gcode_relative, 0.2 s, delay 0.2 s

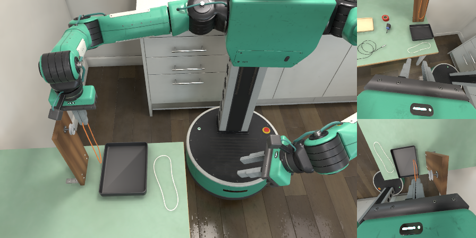R 488 -593 321, 0 0 -100, 10 -100 0, 0. L 626 -142 324, -19 -67 -71, -96 27 1, 30. Camera 997 -299 1021, -60 -2 -80, -3 100 0

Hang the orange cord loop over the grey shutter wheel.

T1 G91 G1 X0.0 Y-3.7 Z-0.8 A0.0 B0.0 C0.0 S0.0
